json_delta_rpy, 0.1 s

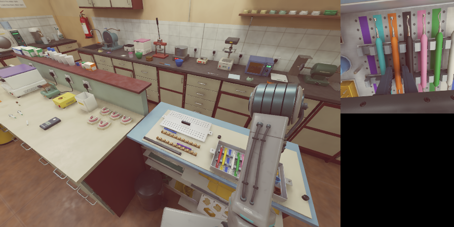R 452 -218 34, 0 0 -100, 31 95 0, 19. Base. Camera 7 165 724, 75 14 -64, 18 -98 0

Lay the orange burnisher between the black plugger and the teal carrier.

{"arm": {"position": {"x": -0.2, "y": -0.1, "z": 1.7}, "rotation": {"roll": 0.2, "pitch": 0.0, "yaw": 0.0}, "grip": 0.23}}
